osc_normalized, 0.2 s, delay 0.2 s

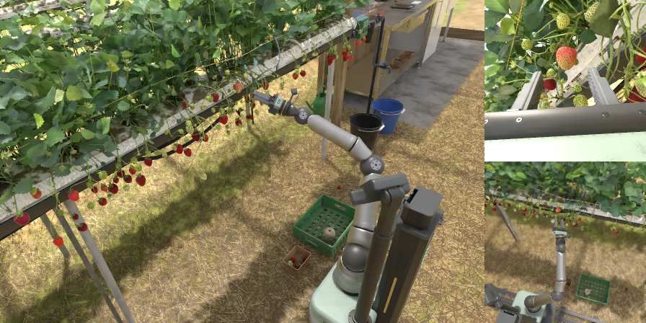R 636 -126 1152, 88 32 35, 47 -58 -67, 59. Camera -230 894 1781, 56 -58 -59, -75 -65 -8

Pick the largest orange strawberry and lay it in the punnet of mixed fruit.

[0.146, 0.046, 0.050, -0.005, 0.004, 0.000, -0.08]
